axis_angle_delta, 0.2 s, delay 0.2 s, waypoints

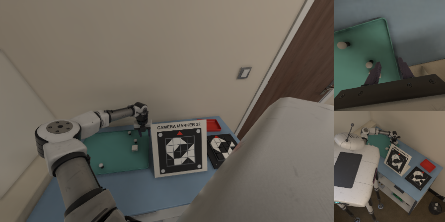R 726 -276 70, 0 0 -100, -57 -82 0, 47. Base. Head -40 37. Camera 236 -56 664, 61 -52 -60, -65 -76 0

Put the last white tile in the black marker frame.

position: -0.9 8.7 -0.8; rotation: 0.04 0.03 1.00 3.7
base: 0.0 0.0 0.0
head: 0.6 0.1
